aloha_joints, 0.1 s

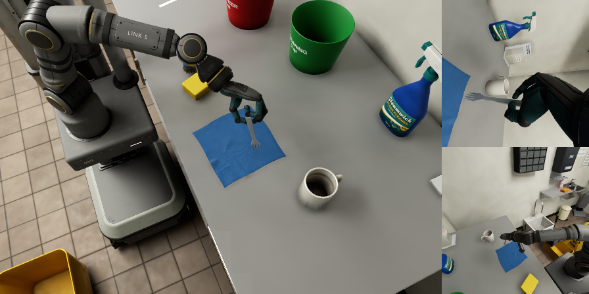R joints -37 8 22 97 -58 32 26, 417 395 172, 59 -11 -80, 47 85 23, 3, tips 15 27 91, 15 48 92, 5 37 54. Torso joints 472. Camera 784 173 842, -45 17 -88, 40 92 -2
[-0.644, 0.140, 0.382, 1.687, -1.007, 0.552, 0.462, 0.03, 0.015, 0.027, 0.091, 0.015, 0.048, 0.092, 0.005, 0.037, 0.054, 0.472]

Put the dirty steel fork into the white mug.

[-0.649, 0.211, 0.372, 1.587, -1.139, 0.483, 0.341, 0.01, 0.015, 0.031, 0.089, 0.016, 0.043, 0.090, 0.005, 0.037, 0.054, 0.472]
